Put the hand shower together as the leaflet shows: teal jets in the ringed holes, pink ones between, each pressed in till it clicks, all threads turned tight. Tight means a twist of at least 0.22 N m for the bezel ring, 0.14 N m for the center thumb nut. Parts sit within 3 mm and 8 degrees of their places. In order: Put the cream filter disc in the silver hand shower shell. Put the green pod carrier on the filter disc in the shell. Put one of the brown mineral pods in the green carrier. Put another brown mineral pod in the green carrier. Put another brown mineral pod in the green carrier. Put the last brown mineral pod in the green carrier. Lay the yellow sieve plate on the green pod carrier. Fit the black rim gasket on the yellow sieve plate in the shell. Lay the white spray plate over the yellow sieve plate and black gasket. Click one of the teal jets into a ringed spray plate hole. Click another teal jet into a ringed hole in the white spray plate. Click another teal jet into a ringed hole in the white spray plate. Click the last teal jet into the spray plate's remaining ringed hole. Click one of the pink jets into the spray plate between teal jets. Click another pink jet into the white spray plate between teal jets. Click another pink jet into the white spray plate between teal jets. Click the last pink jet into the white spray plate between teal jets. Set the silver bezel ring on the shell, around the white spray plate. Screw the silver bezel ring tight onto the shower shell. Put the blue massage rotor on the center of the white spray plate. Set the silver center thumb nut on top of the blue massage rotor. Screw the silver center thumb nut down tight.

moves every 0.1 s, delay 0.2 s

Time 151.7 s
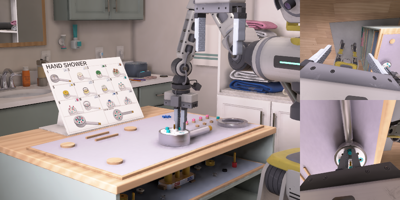C509 R525593648499600501584501445011e547470648 L535515500500600500446500584110e599472471

R500500499
R500497499
R500496499
hold
hold
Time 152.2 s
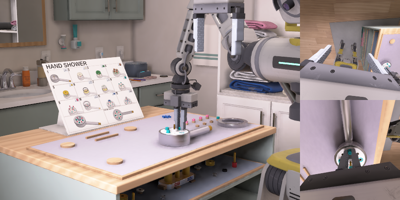C509 R525593647500600501584500445011e549470648 L535515501500600500446500584110e599472471

R500500500
hold
hold
R500502500
R500503500499500500510
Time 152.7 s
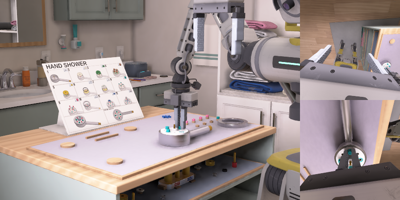C509 R525592647500600500584500445011e550469648 L535515501500600500446500584110e599472471

R500503500500500500506
R500501500500500500500
hold
hold
hold
